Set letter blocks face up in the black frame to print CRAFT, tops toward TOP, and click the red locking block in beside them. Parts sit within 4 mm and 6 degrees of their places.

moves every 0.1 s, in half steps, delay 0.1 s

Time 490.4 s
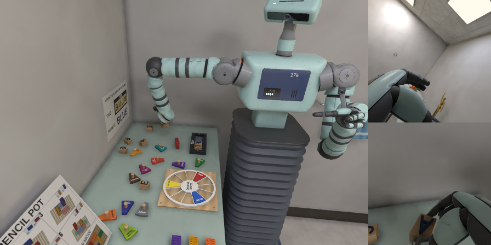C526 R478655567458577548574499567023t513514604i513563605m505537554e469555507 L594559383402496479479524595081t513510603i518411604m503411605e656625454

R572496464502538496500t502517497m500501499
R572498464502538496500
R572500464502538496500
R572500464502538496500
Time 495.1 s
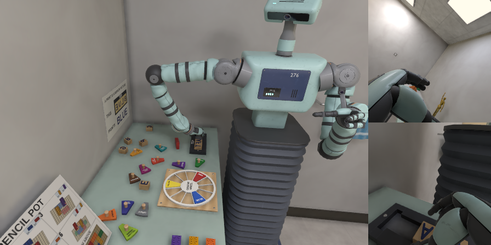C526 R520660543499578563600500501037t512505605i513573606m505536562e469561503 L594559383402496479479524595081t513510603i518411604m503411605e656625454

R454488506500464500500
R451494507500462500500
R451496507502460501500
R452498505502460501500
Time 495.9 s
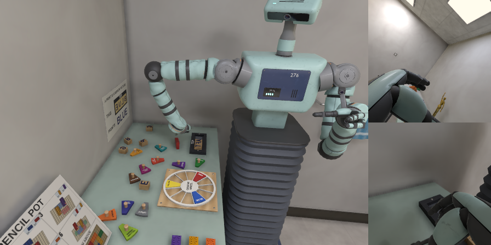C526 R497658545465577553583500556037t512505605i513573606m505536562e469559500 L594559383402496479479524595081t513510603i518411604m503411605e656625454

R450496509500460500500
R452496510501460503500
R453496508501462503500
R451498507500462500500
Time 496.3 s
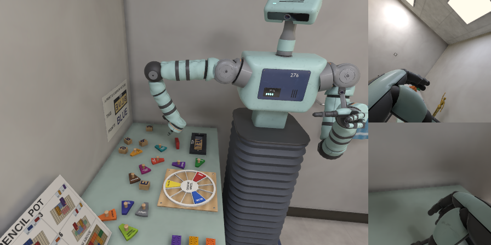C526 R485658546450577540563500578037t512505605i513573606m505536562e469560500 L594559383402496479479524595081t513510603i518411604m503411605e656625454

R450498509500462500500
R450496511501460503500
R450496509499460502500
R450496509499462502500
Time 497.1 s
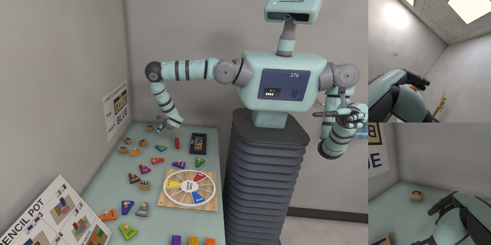C526 R462659548436576505509500600037t512505605i513573606m505536562e469561504 L594559383402496479479524595081t513510603i518411604m503411605e656625454

R448498508500462500500
R450496509499462502500
R450496511499462502500
R448496510499460502500
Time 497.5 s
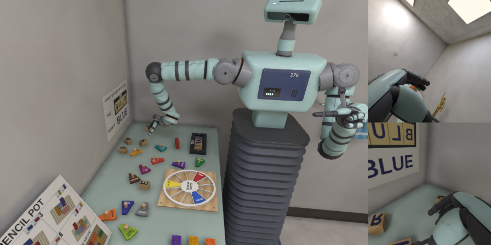C526 R450658549437576487479500598037t512505605i513573606m505536562e469562507 L594559383402496479479524595081t513510603i518411604m503411605e656625454

R448498508499460502500
R448502508500462500500
R448504510500462500500
R448508510499464502500
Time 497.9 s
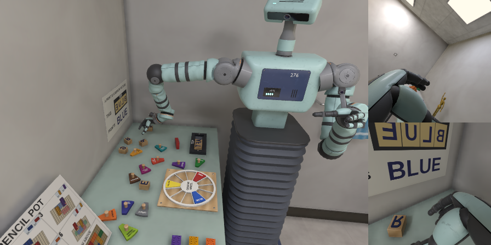C526 R437659550443576468451500587037t512505605i513573606m505536562e470566510 L594559383402496479479524595081t513510603i518411604m503411605e656625454

R453514508499466502500
R463514506499472502500
R472512503499480502500e510534507
R484506502500488500500
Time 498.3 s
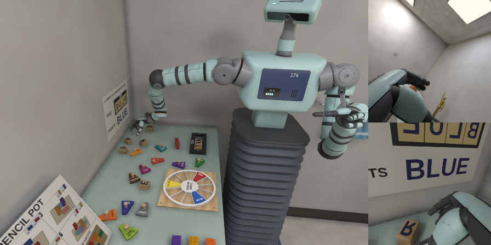C526 R428663552452575455432500573037t512505605i513573606m505536562e472574514 L594559384402496479479524595081t513510603i518411604m503411605e656625454

R494502499500494500500
R497498501
R500498500
hold
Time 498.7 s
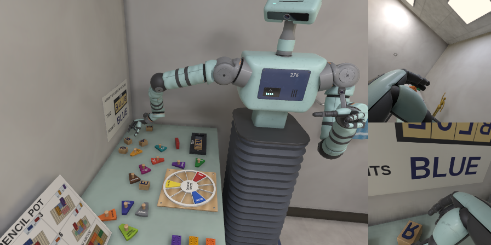C526 R426664552454575453429501570037t512505605i513573606m505536562e473575514 L594559383402496479479524595081t513510603i518411604m503411605e656625454

hold
R501500498
R498506495
R491516490
R487522485502500501500t500501500
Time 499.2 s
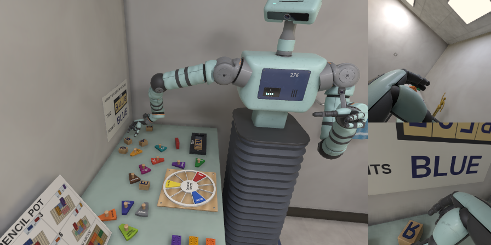C526 R425666551454575453429501570037t512505605i513573606m505536562e473577514 L594559383402496479479524595081t513510603i518411604m503411605e656625454

R483524484t500504500i500498500
R485524485
R490516487i500497500
R495508491t500503500
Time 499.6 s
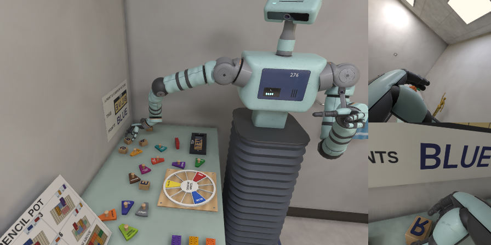C526 R422672547454576453429500570033t513508605i513572606m505536562e475582513 L594559383402496479479524595081t513510603i518411604m503411605e656625454

Rt500503500i500497500
Rt500503500i500497500
Rt500503500
Rt500504500i500496500
Ri500495500
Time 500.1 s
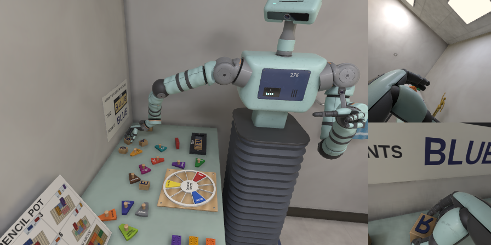C526 R421672547454576454429500570026t513513605i513567606m505536562e475582513 L594559383402496479479524595081t513510603i518411604m503411605e656625454

Rt500504500i500495500
Rt500500499i500498499
R502492501t500507499i500493499m500500499
R502484501t501513497i501487497m500500497
R503470499t501517497i502484497
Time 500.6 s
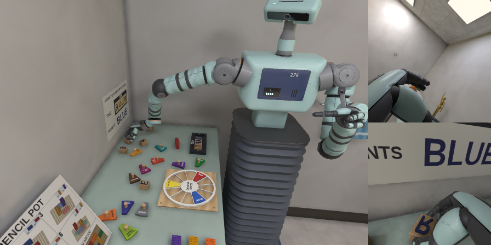C526 R421671547454576454429500570024t513514604i512564605m505536561e474581513 L594559383402496479479524595081t513510603i518411604m503411605e656625454

R504456500499502502500i502484497m500500497
R511448500500506500500t501517497i502483497m500500497
R520444500500512500500
R531448498499520502500m500500497
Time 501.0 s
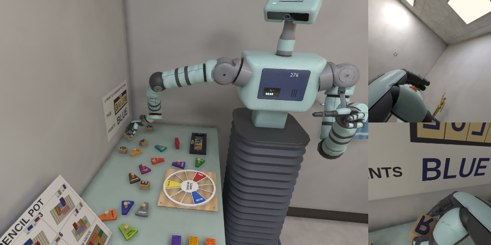C526 R423661547451576456433499574023t513515604i513563605m505537557e471570510 L594559383402496479479524595081t513510603i518411604m503411605e656625454

R544458500502526501500
R552474501502530501500
R556486501500536500500m500500498
R559494500500538500500
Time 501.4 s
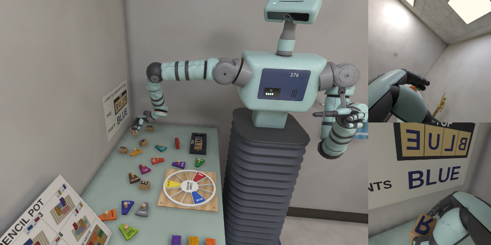C526 R433655547442575469452498588023t513515604i513563606m505537555e469560507 L595559383402496479479524595081t513510603i518411604m503411605e656625454

R560496498502538501500
R559498500502538501500m500501499
R559498500502538501500
R559498500502538501500
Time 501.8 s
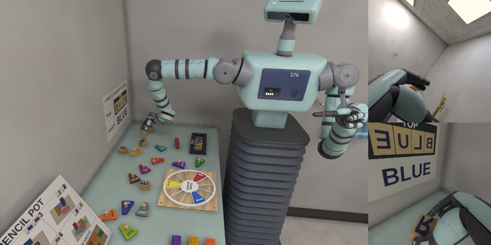C526 R446655548435575489479497598023t513515604i513563606m505537553e469558505 L594559383402496479479524595081t513510603i518411604m503411605e656625454

R559498500502540501500
R559498500500540500500
R557498499500538500500
R556498501503538499500
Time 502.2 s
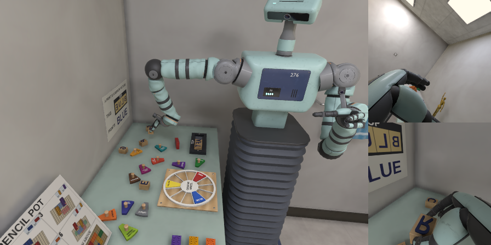C526 R459655548434575508509496600023t513515604i513563606m505538553e469558503 L594559383402496479479524595081t513510603i518411604m503411605e656625454

R556500501503540499500
R556500501500540500500
R556498501500538500500
R556496501503538499500
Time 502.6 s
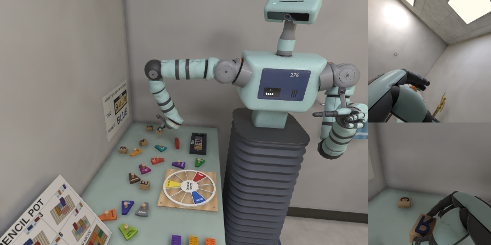C526 R471655549440575528538495593023t513515604i513563606m505538553e469558501 L594559383402496479479524595081t513510603i518411604m503411605e656625454

R556498501503538499500
R556498501501538498500
R556498501501540498500
R556498502501540498500e501504494
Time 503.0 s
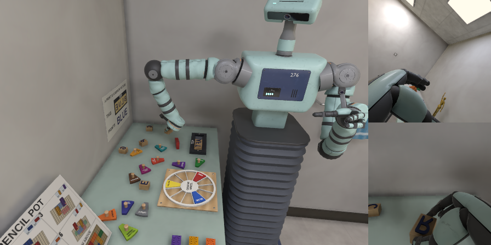C526 R484655549452575545563494577023t513515604i513563606m505538553e469558501 L594559383402496479479524595081t513510603i518411604m503411605e656625454

R556498502501538498500e500506489
R554498502501538498500e500502496
R554498502501540498500e500502504
R556498502501540498500
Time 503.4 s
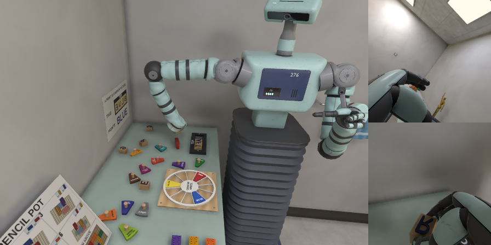C526 R498655550470575559585492552023t513515604i513563606m505538553e469559500 L594559383402496479479524595081t513510603i518411604m503411605e656625454

R555498504501538498500
R555496504501538498500
R555500504500540500500
R555506504500540500500
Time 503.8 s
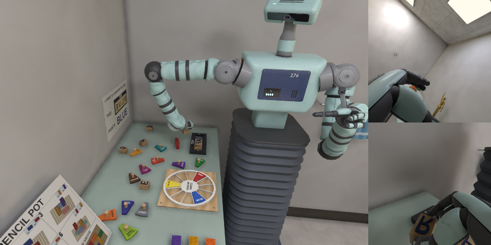C526 R509656551487575565595492529023t513515604i513563606m505538553e469560501 L594559383402496479479524595081t513510603i518411604m503411605e656625453

R554510506499538497500
R552516505499536497500
R547522503501534498500
R540522502501528498500t502517496
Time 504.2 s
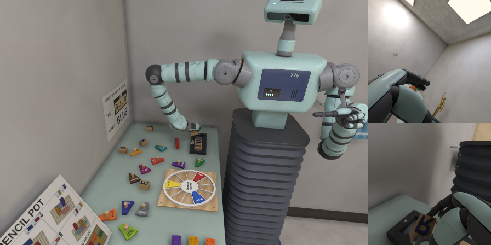C526 R521660551506575566600490502023t512515604i513563606m505538553e470565505 L594559383402496479479524595081t513510603i518411604m503411605e656625453

R531520503498522499500
R521512503498514499500
R512506503500508500500
hold
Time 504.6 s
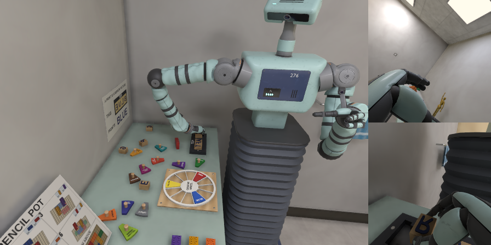C526 R526663552514575565599490490023t513515604i513564606m505538553e471569508 L594559383402496479479524595081t513510603i518411604m503411605e656625453

hold
R503496499
hold
R502498501498500499500
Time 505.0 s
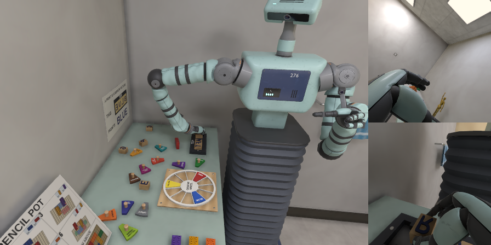C526 R526664552515575565599490490023t513515604i513564606m505538553e471569508 L594559383402496479479524595081t513510603i518411604m503411605e656625453

R502504501496500498500
R503510499496500498500
R501512498
R501512498
